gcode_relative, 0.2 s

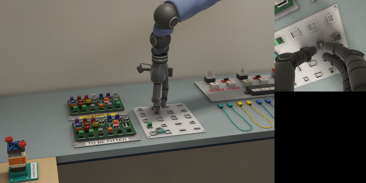R 776 -176 43, 3 -2 -100, 31 -95 3, 14, tips 0 -19 176, 15 18 178, -15 17 178. Base. Camera 6 1235 774, 48 -78 -39, -85 -52 -1

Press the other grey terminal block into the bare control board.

G91 G1 X-0.4 Y0.1 Z-8.4 A0.0 B0.0 C0.0 S14.2
